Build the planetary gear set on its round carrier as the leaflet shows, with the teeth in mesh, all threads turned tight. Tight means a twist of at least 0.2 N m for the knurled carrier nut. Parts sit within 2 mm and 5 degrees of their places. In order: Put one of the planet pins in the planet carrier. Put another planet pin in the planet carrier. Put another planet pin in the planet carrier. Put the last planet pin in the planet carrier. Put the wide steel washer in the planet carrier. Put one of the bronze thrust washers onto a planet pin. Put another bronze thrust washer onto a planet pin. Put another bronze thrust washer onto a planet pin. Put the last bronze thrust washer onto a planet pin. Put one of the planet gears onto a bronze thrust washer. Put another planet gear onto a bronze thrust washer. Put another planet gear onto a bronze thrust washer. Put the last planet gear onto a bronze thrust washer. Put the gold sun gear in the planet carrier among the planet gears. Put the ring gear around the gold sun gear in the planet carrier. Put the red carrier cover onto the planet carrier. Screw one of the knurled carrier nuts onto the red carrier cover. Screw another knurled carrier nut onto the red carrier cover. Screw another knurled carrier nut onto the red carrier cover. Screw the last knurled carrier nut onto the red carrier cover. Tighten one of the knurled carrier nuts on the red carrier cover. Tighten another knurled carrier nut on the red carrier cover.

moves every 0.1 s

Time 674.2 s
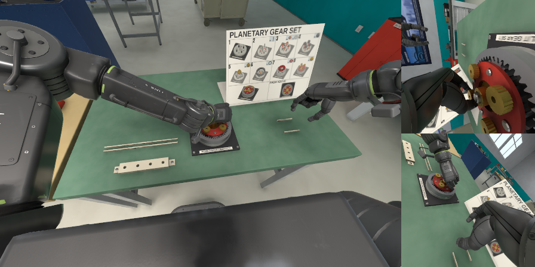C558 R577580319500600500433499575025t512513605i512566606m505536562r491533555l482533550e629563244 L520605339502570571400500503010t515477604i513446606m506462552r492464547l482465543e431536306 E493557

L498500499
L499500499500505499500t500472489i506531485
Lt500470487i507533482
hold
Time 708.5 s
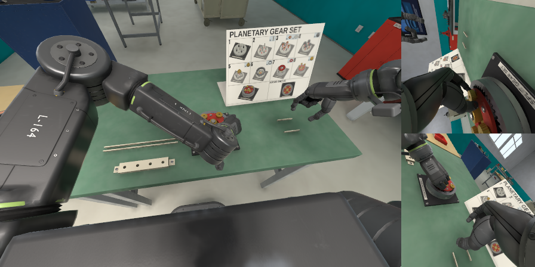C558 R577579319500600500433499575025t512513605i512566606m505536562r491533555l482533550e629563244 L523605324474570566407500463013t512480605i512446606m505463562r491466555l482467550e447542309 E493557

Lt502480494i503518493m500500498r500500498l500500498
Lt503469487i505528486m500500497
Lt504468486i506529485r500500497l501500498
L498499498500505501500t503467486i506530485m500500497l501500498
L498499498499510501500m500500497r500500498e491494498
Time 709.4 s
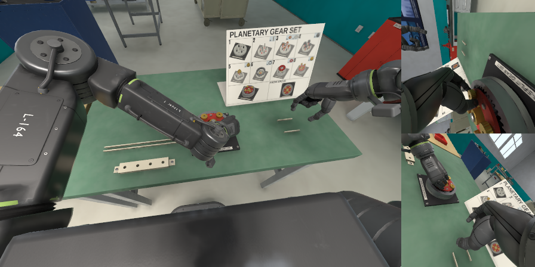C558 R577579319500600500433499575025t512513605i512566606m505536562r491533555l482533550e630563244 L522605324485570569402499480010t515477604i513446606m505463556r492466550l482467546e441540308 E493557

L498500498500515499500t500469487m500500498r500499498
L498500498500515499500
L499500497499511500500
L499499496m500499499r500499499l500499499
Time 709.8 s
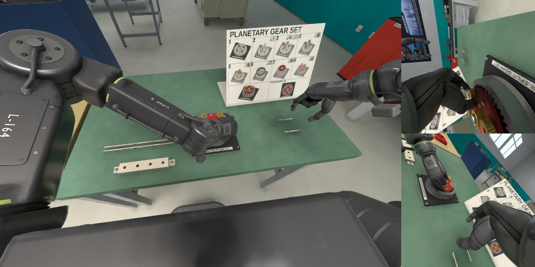C558 R577579319500600500433500575025t512513605i512566606m505536562r491533555l482533550e630563243 L522605324497570571400500496009t513476604i513446606m505463554r492465549l482466544e435539307 E493557

hold
hold
L500499496500501499500
Lt501470487r500499499l500500499
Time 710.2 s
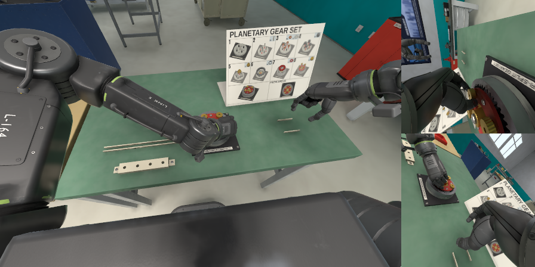C558 R577579319500600500433500575025t512513605i512566606m505536562r491533555l482533550e629563243 L522605324498571571400500497010t514476604i513446606m505462553r492465548l482465543e434539307 E493557

hold
hold
L499499498500500500500
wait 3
Lt500475490i505528486
Lt500489497i502513496
Lt500501500i500499500
Lt500501500
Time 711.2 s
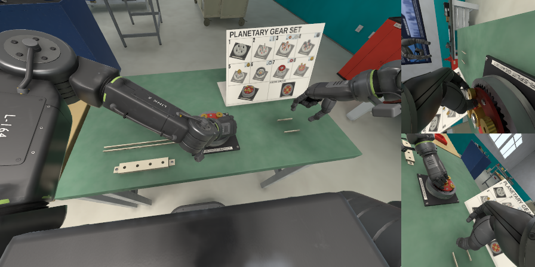C558 R577579319500600500433499575025t512513605i512566606m505536562r491533555l482533550e629563244 L522605325498571571400500497011t514477604i512445606m505462553r492464547l481465542e434539307 E493557

Lt500501500i500499500
Lt500502500i500499500
Lt500504500i500497500
Lt500505500i501496499m500499503r500500503l500501501
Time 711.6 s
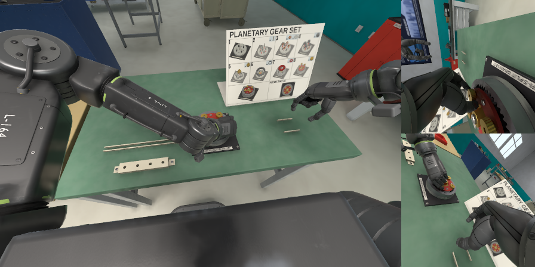C558 R577579319500600500433499575025t512513605i512566606m505536562r491533555l482533550e629563244 L522605324498571571400500497016t513481604i512441606m505462553r492464547l481465542e434539307 E493557

Lt499503500i500497499m500502506r500501503l501502504
Lt499501500m500502506r500502506l500501503
Lm500501506r500501504l501501505
hold
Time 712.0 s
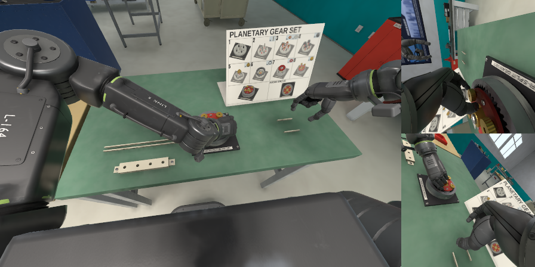C558 R577579319500600500433499575025t512513605i512566606m505536562r491533555l482533550e629563244 L522605324498571571400500497019t513483604i512439605m505464560r492465553l482467547e434539307 E493557

Li500501500m500500502r500500502l500501503
Lm500500501
Lm500500501l500500502
Lr500500501
L500499499
L500492498r500501501
L500483497
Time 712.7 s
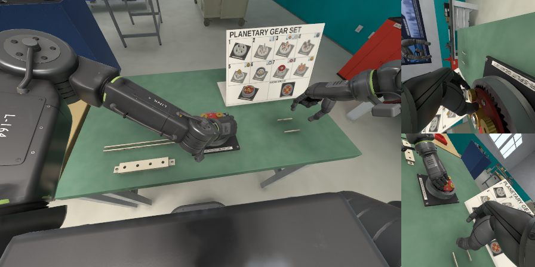C558 R577579319500600500433499575025t512513605i512566606m505536562r491533555l482533550e629563244 L522604324498571571400500497018t513483604i512439605m505464562r492466555l482467550e434539307 E493557

L498470497499500500500
L496461497497499500500
L489455497493497500500e487456482
L481455497488494500500
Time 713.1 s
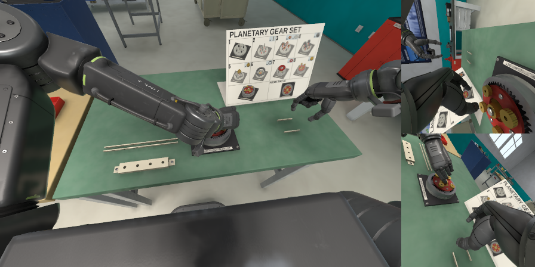C558 R577579319500600500433499575025t512513605i512566606m505536562r491533555l482533550e629563244 L521592324497573568400500496018t512483604i512439605m505464562r492467555l482467550e431528304 E493557

L475461496484491499500
L472469495482490498500
L471478495481490497500
L470485496481490497500
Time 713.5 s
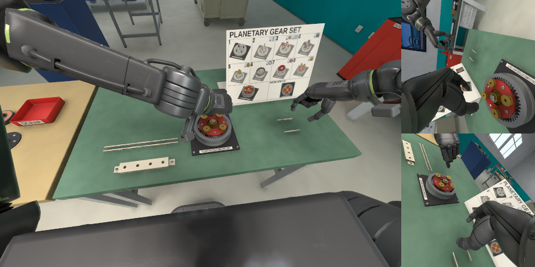C558 R577579319499600500433499575025t512513605i512566606m505536562r491533555l482533550e629563244 L512581322492585552401500485018t512483604i512439605m505464562r492467555l482467550e422516295 E493557

L470490496481489496500
L470493496481489496500t500502500i500498500e473498483
L470495496481489495500t500504500i500495500e473502484
L470497496481489495500t500504500
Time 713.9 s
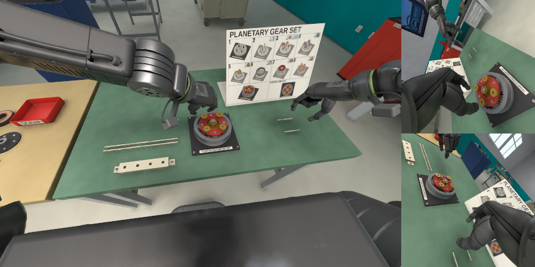C558 R577579319499600500433499575025t512513605i512566606m505536562r491533555l482533550e630563244 L501578320492595530404500473021t512484604i512437605m505464562r492467555l482467550e412515289 E493557

L470498496481489494500
L469499496482489494500
L468500496484489494500
L467500495487489495500
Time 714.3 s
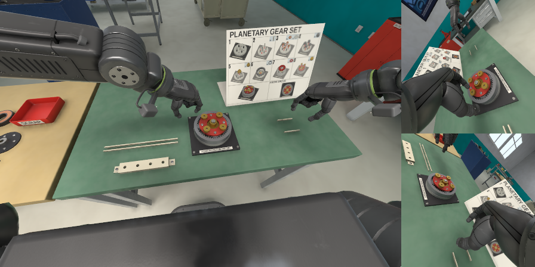C558 R577579319499600500433499575025t512513605i512566606m505536562r491533555l482533550e630563244 L491578318497600507408500460025t512486604i512434605m505464562r492467555l482467550e401521283 E493557

L460500492492486496500e468510472
L452499490496482498500
L445499488499480500500
L442499487500479501500
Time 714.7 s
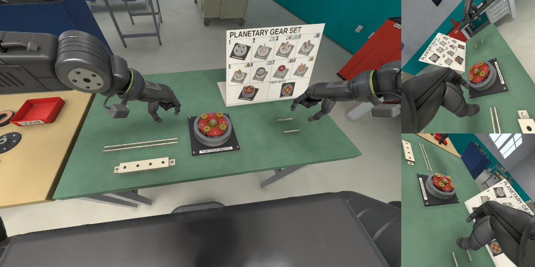C558 R577580319499600500433499575025t512513605i512566606m505536562r491533555l482533550e630563244 L476578315500600500418500443025t512487604i512434605m505464562r492467555l482467550e388525271 E493557

L441500486500478501500
L441500486500478501500
L444500485500478501500
L448500484500478501500
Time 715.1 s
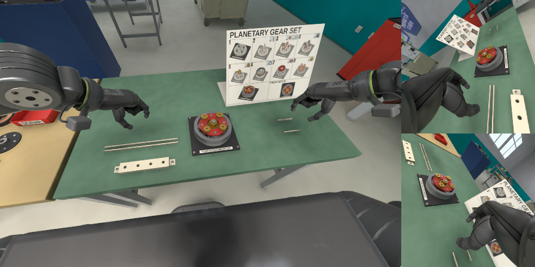C558 R577579319499600500433499575025t512513605i512566606m505536562r491533555l482533550e630563244 L455578311501600500436500423025t512487604i512434605m505464562r492467555l482467550e377535252 E493557

L458501485499481501500
L468502489499486501500
L481502493499491501500
L491501497
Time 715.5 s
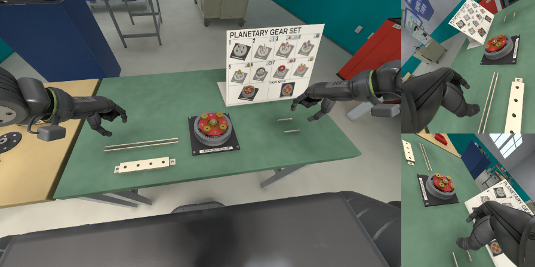C558 R577579320500600500433499575025t512513605i512566606m505536562r491533555l482533550e630563244 L443579307501600499452500412025t512487604i512434605m505464562r492467555l482467550e373544240 E493557

hold
hold
hold
hold
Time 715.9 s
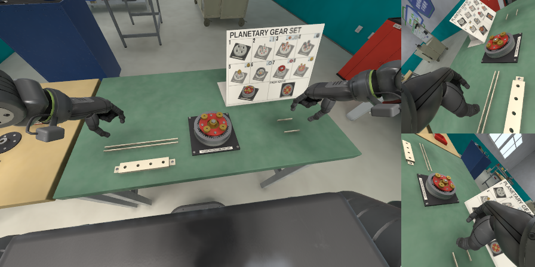C558 R577579320500600500433500575025t512513605i512566606m505536562r491533555l482533550e630563244 L442579306500600499453499412025t512487604i512434605m505464562r492467555l482467550e373544240 E493557

hold
hold
hold
L500500499
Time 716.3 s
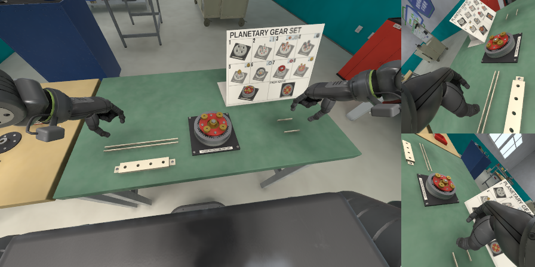C558 R577579320500600500433500575025t512513605i512566606m505536562r491533555l482533550e630563244 L442579307500600499453499412025t512487604i512434605m505464562r492467555l482467550e373544240 E493557

done
